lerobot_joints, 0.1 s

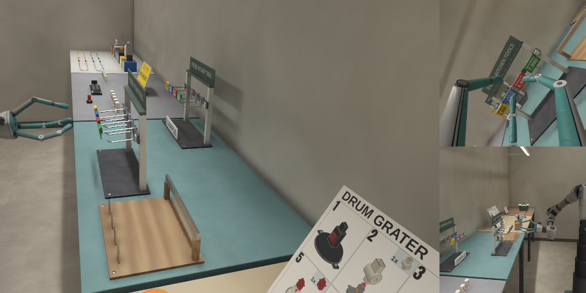R joints 50 30 -111 103 -54 -94 -65, 574 -28 215, 99 1 12, 12 0 -99, 54, tips 0 -34 199, 29 17 199, -29 17 199. Torso joints 490. Base. Camera 605 -1197 589, 36 86 -37, 93 -35 9
{"j1.pos": 49.8, "j2.pos": 30.0, "j3.pos": -110.6, "j4.pos": 103.3, "j5.pos": -54.3, "j6.pos": -93.9, "j7.pos": -65.2, "grip.pos": 31, "thumb_x.pos": 0.0, "thumb_y.pos": -33.8, "thumb_z.pos": 199.3, "index_x.pos": 28.8, "index_y.pos": 17.0, "index_z.pos": 199.0, "middle_x.pos": -28.6, "middle_y.pos": 16.9, "middle_z.pos": 199.3, "t1.pos": 489.7, "forward.pos": 0.0, "left.pos": 0.0, "turn_left.pos": 0.0}

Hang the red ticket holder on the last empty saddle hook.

{"j1.pos": 49.7, "j2.pos": 30.0, "j3.pos": -110.6, "j4.pos": 104.0, "j5.pos": -54.7, "j6.pos": -94.4, "j7.pos": -65.7, "grip.pos": 31, "thumb_x.pos": 0.0, "thumb_y.pos": -34.4, "thumb_z.pos": 199.3, "index_x.pos": 28.5, "index_y.pos": 16.8, "index_z.pos": 199.0, "middle_x.pos": -28.4, "middle_y.pos": 17.0, "middle_z.pos": 199.2, "t1.pos": 489.7, "forward.pos": 0.0, "left.pos": 0.0, "turn_left.pos": 0.0}
